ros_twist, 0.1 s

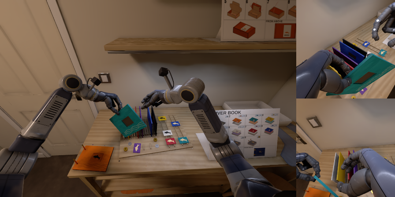R 521 -35 350, 3 77 -63, 97 -18 -18, 29, tips 15 25 125, 24 69 126, 6 69 125, -10 40 67, -22 39 60. L 538 97 300, -35 -41 -84, -86 49 12, 1, tips 15 -39 124, 24 -55 125, 6 -55 124, -10 -43 56, -22 -42 51. Base. Camera 122 -10 664, 82 -9 -57, -11 -99 0

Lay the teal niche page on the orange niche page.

right_twist: {linear: {x: 0.003, y: 0.087, z: 0.011}, angular: {x: 0.03, y: 0.11, z: -0.20}}
right_gripper: {position: 0.029}
right_thumb: {thumb_x: 0.000, thumb_y: 0.000, thumb_z: 0.000}
right_index: {index_x: 0.000, index_y: 0.000, index_z: 0.000}
right_middle: {middle_x: 0.000, middle_y: 0.000, middle_z: 0.000}
right_ring: {ring_x: 0.000, ring_y: 0.000, ring_z: 0.000}
right_little: {little_x: 0.000, little_y: 0.000, little_z: 0.000}
left_twist: {linear: {x: 0.030, y: 0.099, z: 0.014}, angular: {x: -0.06, y: 0.22, z: 0.70}}
left_gripper: {position: 0.000}
left_thumb: {thumb_x: 0.000, thumb_y: 0.000, thumb_z: 0.000}
left_index: {index_x: 0.000, index_y: 0.000, index_z: 0.000}
left_middle: {middle_x: 0.000, middle_y: 0.000, middle_z: 0.000}
left_ring: {ring_x: 0.000, ring_y: 0.000, ring_z: 0.000}
left_little: {little_x: 0.000, little_y: 0.000, little_z: 0.000}
cmd_vel: {linear: {x: 0.000, y: 0.000}, angular: {z: 0.00}}
